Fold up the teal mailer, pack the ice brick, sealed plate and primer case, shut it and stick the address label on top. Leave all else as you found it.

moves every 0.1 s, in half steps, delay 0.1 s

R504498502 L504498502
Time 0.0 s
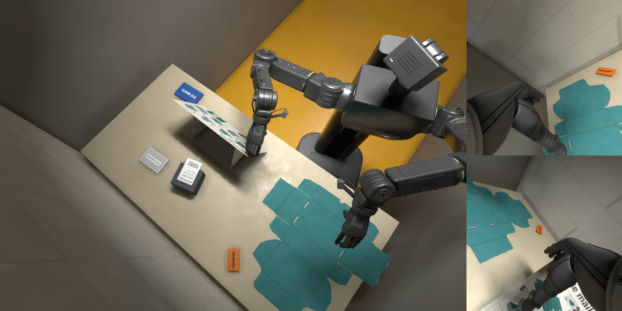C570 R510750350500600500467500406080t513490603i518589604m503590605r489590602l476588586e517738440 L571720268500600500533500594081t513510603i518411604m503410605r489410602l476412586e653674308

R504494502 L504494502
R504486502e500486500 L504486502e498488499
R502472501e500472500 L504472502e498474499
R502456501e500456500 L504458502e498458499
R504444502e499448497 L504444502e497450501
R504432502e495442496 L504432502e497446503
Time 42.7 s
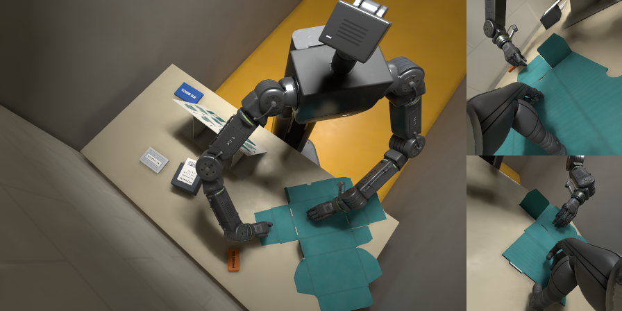C570 R512811276507600501598493521030t513510593i512569595m505536563r492534556l482532550e466725323 L577811295500600500596500529081t512511603i518411604m504410605r489410603l476412586e651749350

Rt500503499i501496499m500500499l500500499
Rt501512496i502487492m500500498r500500498l500500499
Rt500498499i500502499m500500501r500500501l500500501 L501502502
Rm500500501r500500501 L501508502
Rl500500501 L501514502
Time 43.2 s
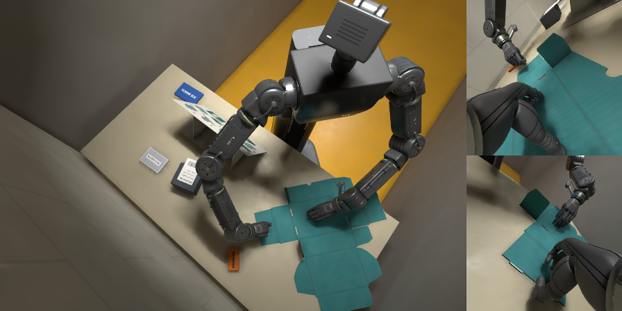C570 R511811276507600501598493521018t513518591i514561591m505537561r492534555l482533549e465725323 L577812295500600500596500529081t512511603i518411604m504410605r489410603l476412586e651749350

L502516503
L502520503
Rl501500500 L502522503
L501524502t501500500
L502526503
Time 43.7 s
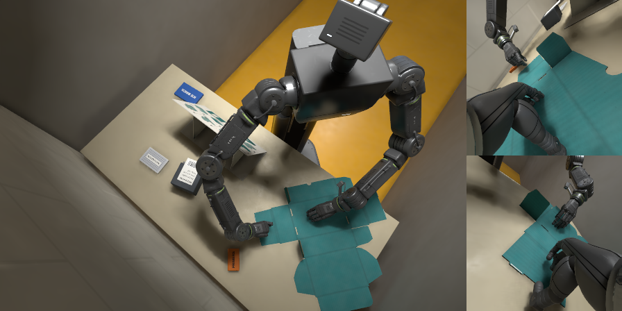C570 R512811276507600501598493521028t513511591i513568592m505537562r492534556l482533550e466725323 L577812295498600499596503529081t512511603i518411604m504410604r489410603l476412586e651749350

L502526503m499500502
Lt501498501
Lm499499503
Lt501497501
hold
Lt501497501
Lt501496501m499498503
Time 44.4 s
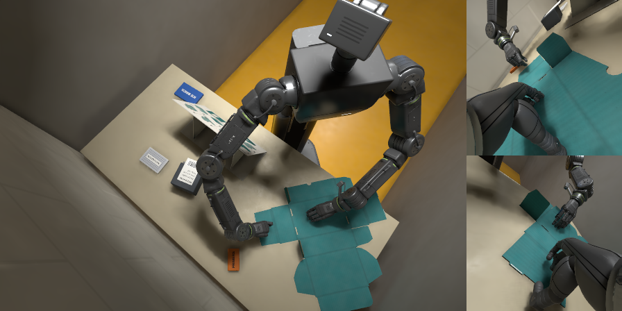C570 R512811276507600501598493521028t513511591i513568592m505537562r492534556l482533550e466726323 L577812295497600498596503529081t512512603i518411604m504411604r489410603l476412586e651749350

L502528503
Lt502496501m498498503
Lt502495502
R500512497
R502526499e512510493 Lt502495501m498497502
R502530499 Lt502494501
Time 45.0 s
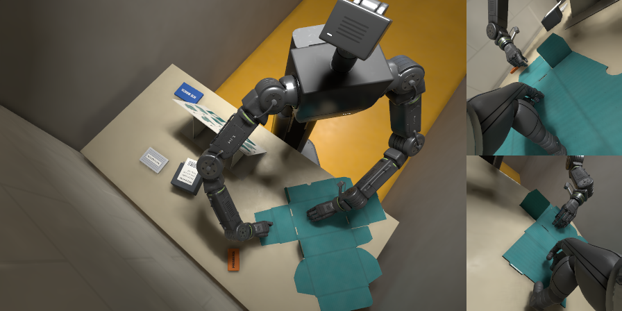C570 R512812276507600501598493521028t513511591i513568592m505537562r492534556l482533550e466726323 L577812295496600498596504529081t512511603i518411604m504411605r489410603l476412586e651749350

R504524499
R507514500
R510508500 Lt502493502m498497501
R510502500 L501528502
R510500500 Lt502494501
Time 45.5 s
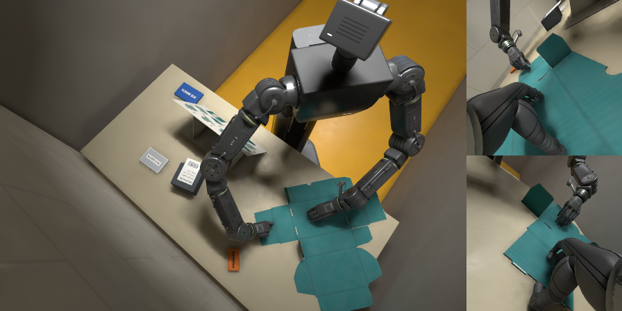C570 R513815277507600501598493521028t513511591i513568592m505537562r492534556l482533550e469728322 L577812295497600498596504529081t512511603i518411604m503410606r489410603l476412586e651749350

R507496500 Lt503495501
R506490498 Lt502496501
R506482498
R507478500
R508474501t499502499
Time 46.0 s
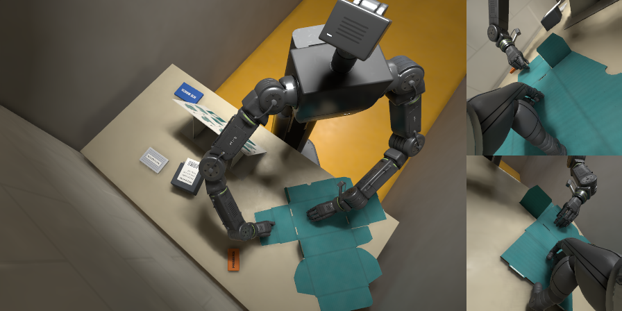C570 R514813277507600501598493521030t514509591i513568592m505537562r492534556l482533550e468727322 L577812295497600498596504529081t513511603i518411604m504410605r489410603l476412586e651749350

R511472502 Lt502495501
R517468502t499503498
R521466502
R527464502
R531464504t499504498
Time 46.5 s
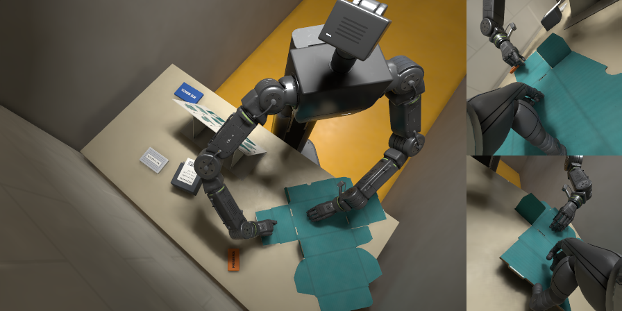C570 R516807277506600501598494520031t513509591i513568592m505537562r492534556l482533550e464723323 L577812295497600498596504529081t513511603i518411604m504410605r489410603l476412586e651749350

R538464507t499505498 Lm497497501
R546464508t499505497
R554468509t499506498e500486490
R561474512t499505498
R563482511
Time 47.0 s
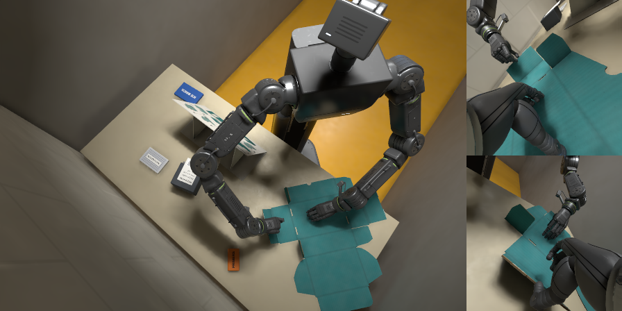C570 R524798279506600500598494520027t513512590i513568592m505537562r492534556l482533550e462720322 L577812295497600498596503529081t512511602i518411604m503410605r489410603l476412586e651749350

R557490510502500496500 Lt503496501
R517494500503500488500t500500499
R463496490506500478500t501498501 Lm498498501
R416508480508500467500t501496501
R395524476510500460500
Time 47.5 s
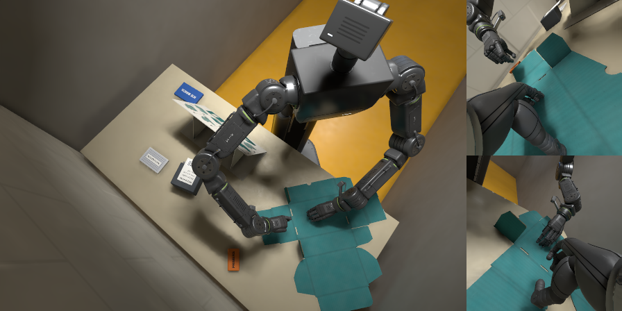C570 R530796280511599502597489521025t512515589i513568592m505537562r492534556l482533550e463720322 L577812295497600498596503529081t513511602i518411604m504410605r489410603l476412586e651749350

R416526481507502465500
hold
R484508495
hold
hold
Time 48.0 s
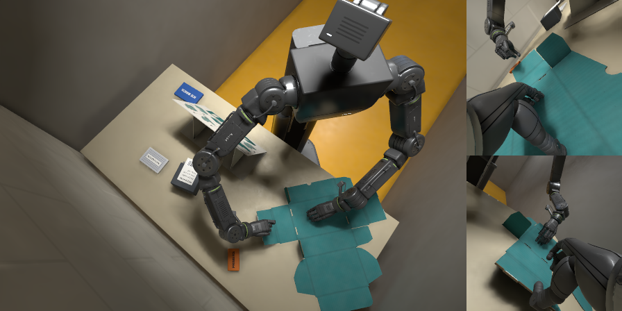C570 R516799277531595506593468519028t513511590i513568592m505537562r492534556l482533550e463724325 L577812295497600498596503529081t513511602i518411604m504410605r489410603l476412586e651749350

Lm497499502
hold
hold
R499504496
R498504494
R498504494
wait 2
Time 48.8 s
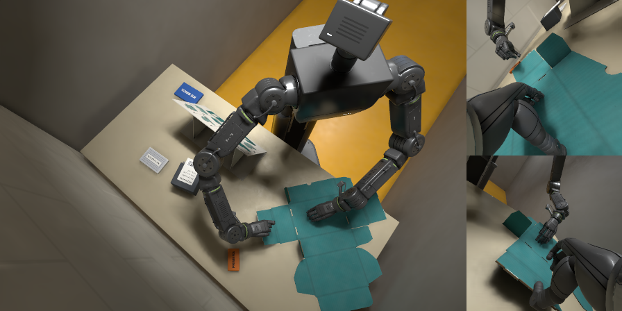C570 R515799277531595506593469519028t513511590i513568592m505537562r492534556l482533550e464725325 L577812295497600498596503528081t513511602i518411604m504410605r489410603l476412586e651749350

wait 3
Rt500498504i500503505m500500505r500500501
Rt502493510i501510511m499503519r500498511l501498505 Lm497499502
Rt500485513i502517512m498522537r498512536l500501523
Rt500481509i504516507m499542537r497541545l497522539
Rt501485503i504508502m499549523r497553534l493550532
Rt499493500i503504500m500531507r499546512l494553513
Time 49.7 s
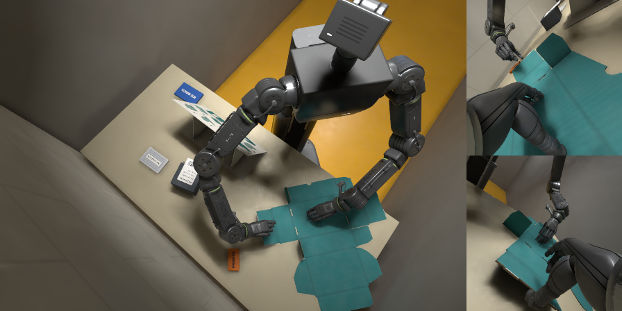C570 R515799277531595506593469519060t514497604i515585604m504554598r490543590l483534573e464725325 L577812295497600498596503528081t513511602i518411604m503410605r489410603l476412586e651749350

Rt499497499m500517500r501520500l497533498
Rr501509498l500512496
Rl500504498
R506508498501500494500l500503498
R519522498504500482500
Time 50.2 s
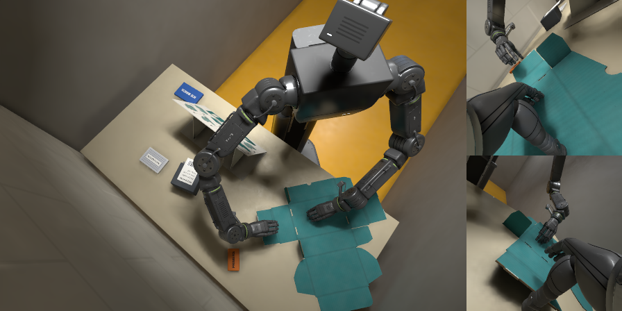C570 R515799277531595506593469519080t513489603i518589604m503589605r490588602l477586587e464725325 L577812295497600498596503528081t513511602i518411604m503410605r489410603l476412586e651749350

R534522499506500475500r500501500
R545502504e520518490
R550482507l500501500
R554476509500500497500
R558488511t500502501 Lm497500503
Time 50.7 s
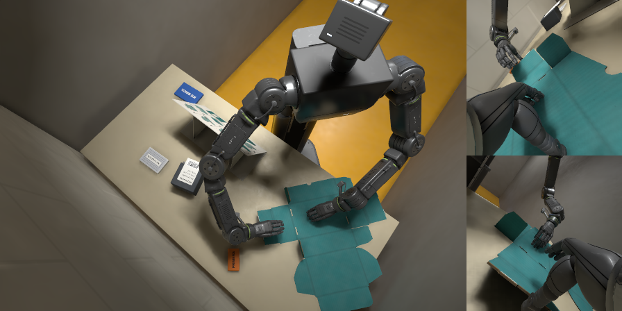C570 R522801277541591508589458518080t513488603i518589604m503589605r490590602l477587586e468728323 L577812295497600498596503528081t513511602i518411604m503410605r489410603l476412586e651749350

R564508512
R561512512 Lm497500502
R549496509t500503501
R536476505
R528464504
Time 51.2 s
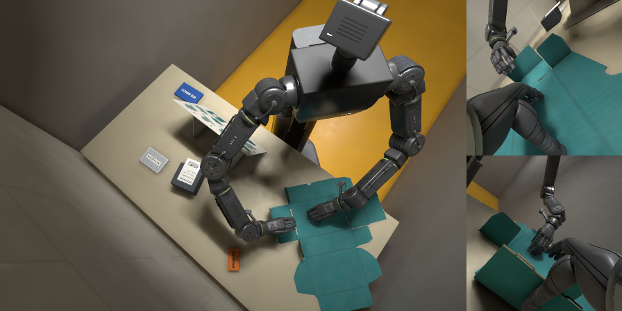C570 R535799280542591509589458518080t513489603i518589604m503589605r490590602l476588586e469730323 L577812295497600498596504528081t513511602i518411604m503410606r489410603l476412586e651749350

R528462504t500503501
R532462503t500505501e490482493
R536464505t500506502
R540466507
R536460505t500507502
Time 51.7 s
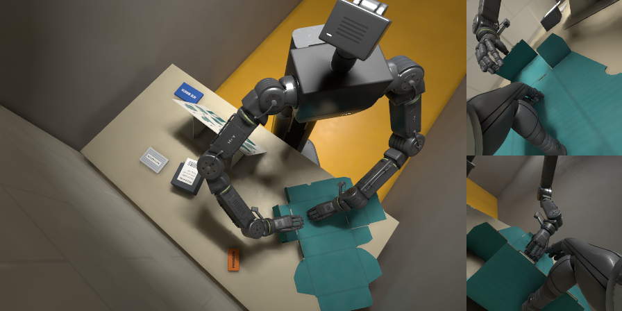C570 R541791281541591508589458518080t513487602i518589604m503589605r490590602l476588586e466726323 L577812295497600498596504528081t513511602i518411604m503410605r489410603l476412586e651749350

R521444502
R504428499t500508502
R495416496 Lm497499501
R510434503499500506500 L502508503
R548472517497502522500t500502500e504472475 L508470504
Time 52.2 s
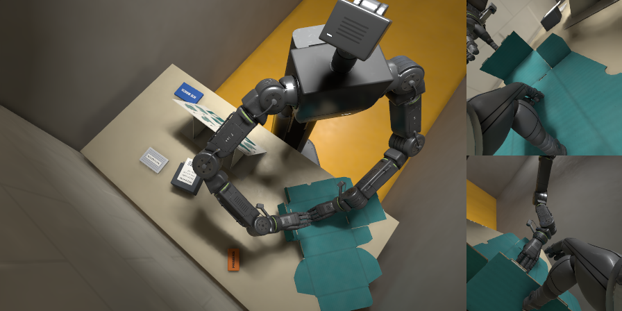C570 R545779282541591508589458518080t513493604i518589604m503589605r490590602l476588586e463721322 L577812295497600498596504528081t513511602i518411604m503410605r489410603l476412586e651749350

R584514532495504536500t500501500e530482453 L521432504504502495500
R605536541492506543500t500499500 L542404506t500500501m500501500
R605548544491508542500t500496499 L570412513500504500500t498502500m502501499
R593560541492508536500t500496499 L598440517501504502500t498503500m503501499
R576578535493506528500 L616466518501504502500
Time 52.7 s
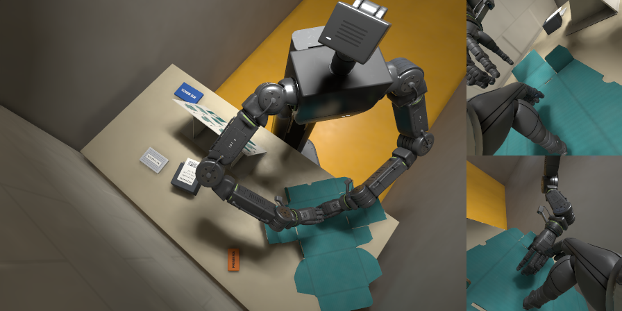C570 R560780287519598504597481516080t513493604i518589604m503589605r490590602l477588586e469717313 L583800296499600499596501527081t514509604i518411604m501410606r489410603l476412586e659745351

R558592527496506521500t500498500 L625482517501504502500
R545604524496506515500 L623486518
R538610521497506512500 L625488517501504502500
R530594520497504510500e559544499 L619494529501504502500
R518560514498502507500e539526499 L603504548501506502500
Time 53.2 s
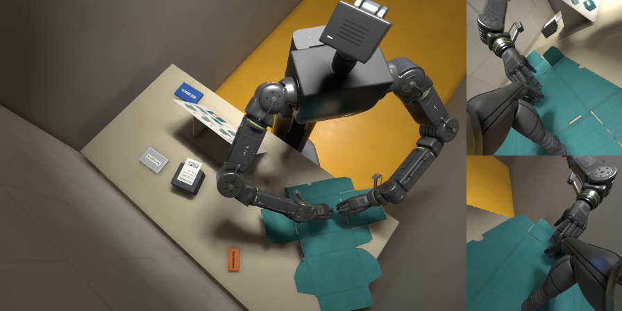C570 R572799293503600501599496512080t513489603i518589604m503589605r490590602l477588586e484726308 L608795299498600500597502525081t513511603i518411604m504410605r489410603l476412586e676735360

R505526506 L571518572
L524530592500504500500
L483540605500504500500
L460544610501504502500
R498500501 L461538594501504502500
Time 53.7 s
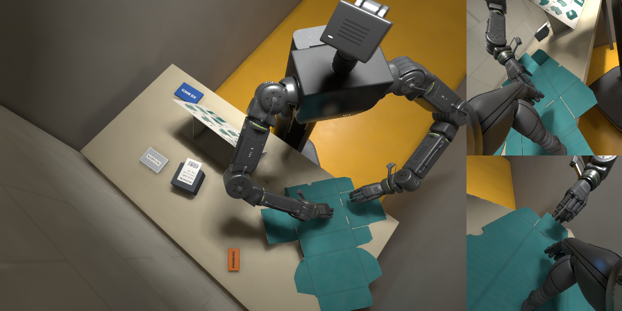C570 R575807294500600500599500512080t513489603i518589604m503589605r490590602l477588586e488729308 L621799314497600500598503522081t513511603i518411604m504410605r489410603l476412586e685728372

L473524560
L488510527
hold
hold
hold
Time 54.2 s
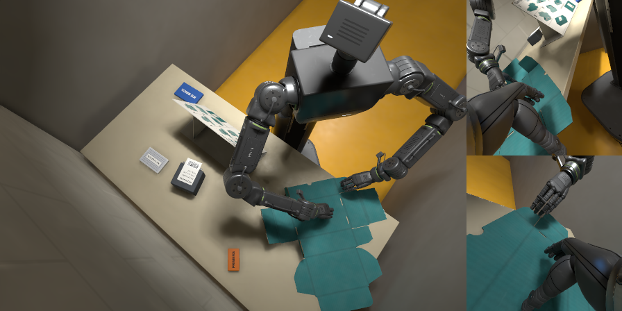C570 R575807294500600500599500512080t513489603i518589604m503589605r490590602l477588586e488729308 L616804326496600500598504520081t513511603i518411604m504410605r489410603l476412586e685728378

hold
hold
R499498506 L497500502
hold
hold
L498500501
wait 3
Li499500500m500507500r500502500
Li497500500m500529494r500519500l501508504
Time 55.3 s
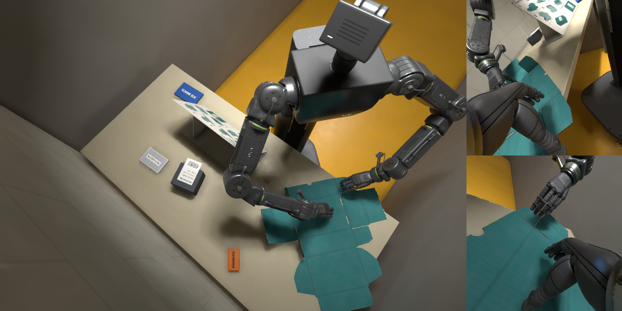C570 R575807295500600500599500512080t513489603i518589604m503589605r490590602l477588586e488729308 L616804326496600500598504520081t513511603i518411604m504410605r489410603l476412586e685729377

Li496500499m501547476r501544487l503534504
Li496500499m501543463r502552462l506553486
Lm503524467r502535455l505545464
Lm502508480r501513466l503522463
Lm500502494l500504477
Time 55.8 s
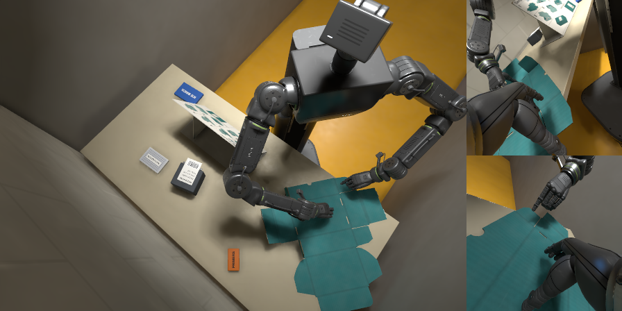C570 R575807295500600500599500512080t513489603i518589604m503589605r490590602l477588586e488729308 L616804326496600500598504520060t513511603i513414605m505462572r491465570l482464575e685729377

Lm500501495r501500496l501500494
Lm500500497l501500498
Ll501500498
hold
hold
hold
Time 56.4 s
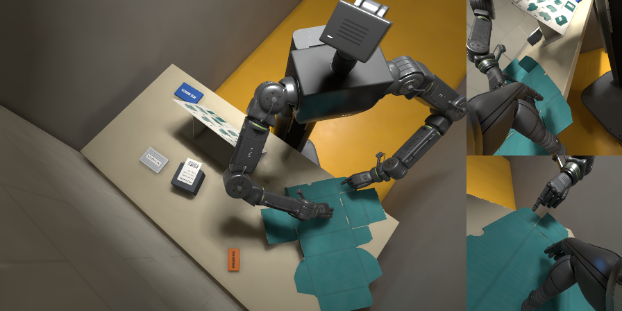C570 R575807295500600500599500512080t513489603i518589604m503589605r490590602l477588586e488729308 L616804326496600500598504520059t513511603i513415605m505463562r492466556l483468551e685729377

R498500501 L498504501t500497501i499500500l500499499
R501516502 L498528507t500491500i500505498
R503530500 L498550511t500488496i500511491
R501530502 L500548513t500486490i500511489
R500516500 L500528507t500488487i500510488
Lt500493491i500503494
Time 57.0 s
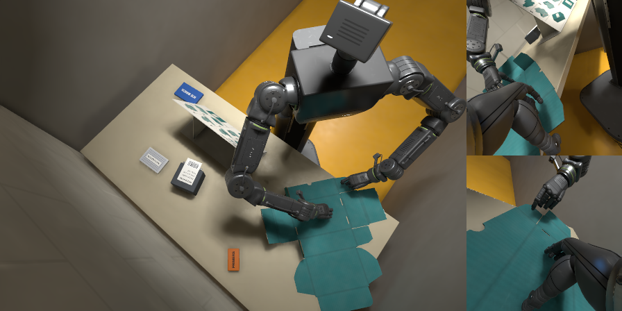C570 R575811294500600500599500512080t513489603i518589604m503589605r490590602l477588586e490731308 L615811327496600500598504520038t513496598i513427596m505463562r492466556l482467550e683731378

Lt500496495i500504497
Lt500498500
Lt500491500i501510497m500500498r500500498l500500499
R500502503 Lt500498500i501502499m500500499r499500500l500500499
R500508503 Lt500491497i501508498m500500498r500500498l500500499
R500512503 Lt500503499i499495501m500500501r500500501l500500501
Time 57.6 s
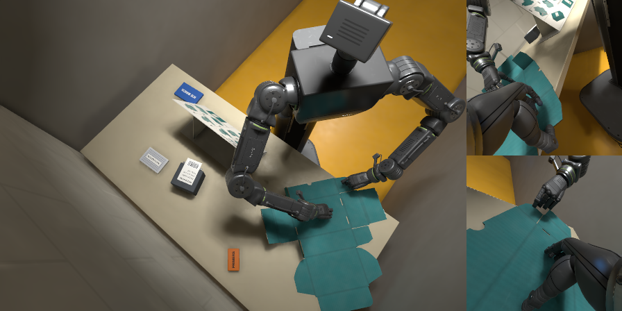C570 R575811294500600500599500512080t513489603i518589604m503589605r490590602l477588586e490731309 L616811327496600500598504520023t513486592i514437590m505463561r492466555l482467549e682732378

R498516501 Lt500504499i499496501
R498520501
R498522501
R498522501
R497524502m499501502
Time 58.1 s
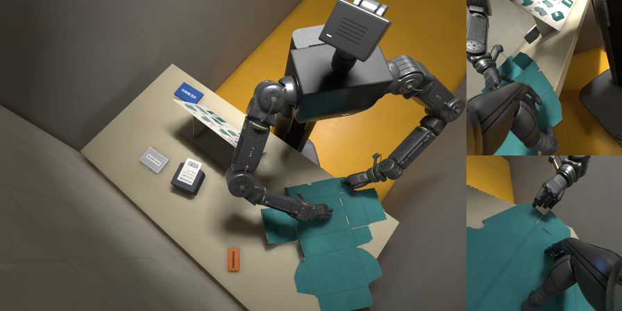C570 R575812294502600499599498511080t513489603i518589604m504589604r490590602l477588586e491732309 L615811327496600500598504520028t513489591i513433591m505463562r492466556l482467550e682732378

Rm499502502
Rt500502501m499502503
Rt500503501m499503503
hold
Rt500503501
Rt500503501m499503502
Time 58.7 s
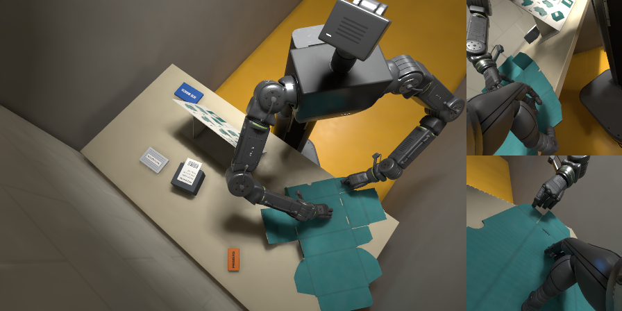C570 R575812294504600499599496511080t513488603i518589604m504589605r490590602l477588586e490732309 L615811327496600500598504520029t513489590i513433591m505463562r492466556l482467550e682732378

L502502499
R498528501t500504501m498504502 L500514497
L499528498
L496530498
L496522498
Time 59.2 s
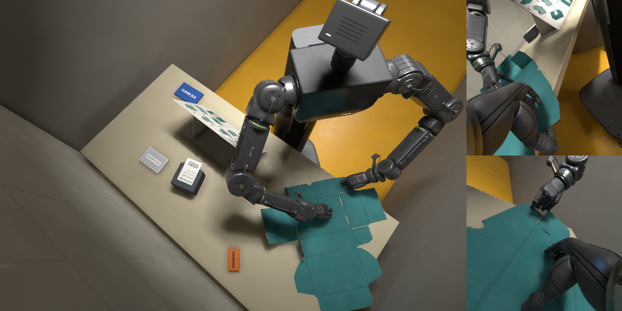C570 R575812294504600499599496511080t512488603i518589604m504588605r490590602l477588586e490732309 L615813327496600500598504520029t513489590i513433591m505463562r492466556l482467550e681733377

Rm498505502 L492510496
Rt500505502 L491506494
L489504496
Rt501506502m498506501 L489502496i500497501
L492496496i499496502
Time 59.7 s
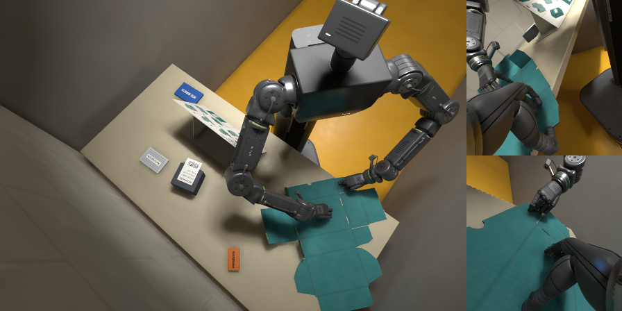C570 R575812294505600499599496511080t512489603i518589604m504589606r490590602l477588586e490733310 L613816327496600500598504520028t513490591i513435590m505463562r492466556l482467550e680735377

L495490496i499496502
L495484496i499497502
R498528501m498507500 L495478496t500497499i500499500
L492472496t499497499i500501499
Rm497507500 L489466496t499496499
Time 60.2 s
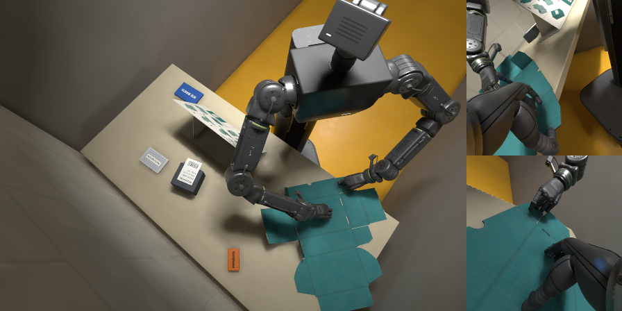C570 R575812294504600499599496511080t513489603i518589604m504589606r490590602l477588586e490732310 L612813327497600500598503520032t513491591i513431592m505463562r492466556l482467550e680735377

L481458494t499496498
Rt501506502m497507500 L474452492t499495498
L463450490
Rm497508500 L452452489
L439458485t499494498
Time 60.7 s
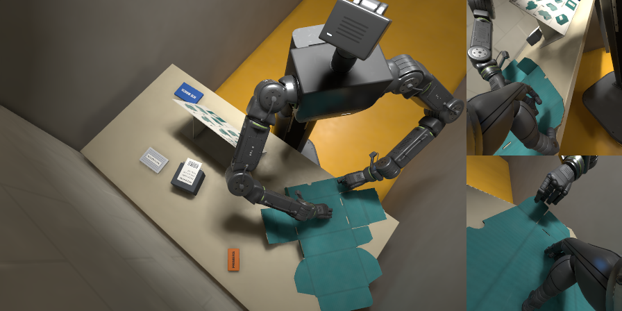C570 R575812294504600499599496512080t512489603i518589604m503589605r490590602l477588586e490732309 L609803326497600500598503520031t513491591i513432591m505463562r492466556l482467550e682733376

L430468483t499494498
Rm498508500 L420484480
L420500480
Rm498508500 L424514482t499500500
L432524483500500503500t500503501
